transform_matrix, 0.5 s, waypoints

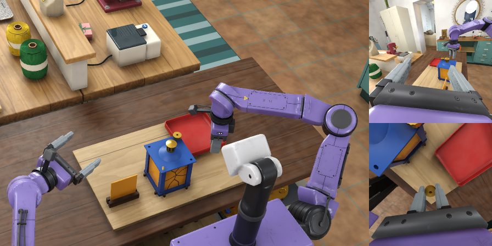R 463 -183 127, 0 0 -100, 86 -51 0, 26. L 457 266 308, 43 -90 -7, -87 -40 -29, 94. Camera -581 657 1566, 58 -39 -71, -47 -88 10
right matrix: 0.511 0.860 -0.002 0.463 0.860 -0.511 0.002 -0.183 0.001 -0.003 -1.000 0.127; gripper: 0.026
left matrix: -0.232 -0.871 0.433 0.457 -0.185 -0.398 -0.899 0.266 0.955 -0.289 -0.069 0.308; gripper: 0.094

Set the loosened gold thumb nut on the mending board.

right matrix: 0.892 0.453 -0.004 0.465 0.453 -0.892 0.005 -0.203 -0.001 -0.006 -1.000 0.047; gripper: 0.012
